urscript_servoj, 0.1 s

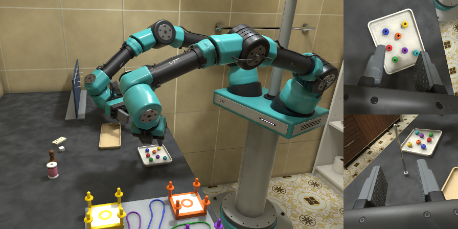R joints 3 69 55 55 88 57, 717 -75 77, -25 95 -17, 97 25 0, 46. L joints -5 69 45 8 90 53, 749 134 87, -40 -41 -82, -71 70 0, 44. Camera 1158 819 516, -53 -75 -40, -83 56 4
servoj([0.0572, 1.2088, 0.9651, 0.9638, 1.5343, 0.9889]) # right
rq_move(130) # right
servoj([-0.0908, 1.1968, 0.7893, 0.1382, 1.5630, 0.9274]) # left
rq_move(136) # left

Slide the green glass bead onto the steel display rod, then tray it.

servoj([0.0433, 1.2154, 0.9793, 0.9723, 1.5132, 0.9782]) # right
rq_move(190) # right
servoj([-0.0891, 1.2061, 0.7909, 0.1375, 1.5524, 0.9243]) # left
rq_move(193) # left
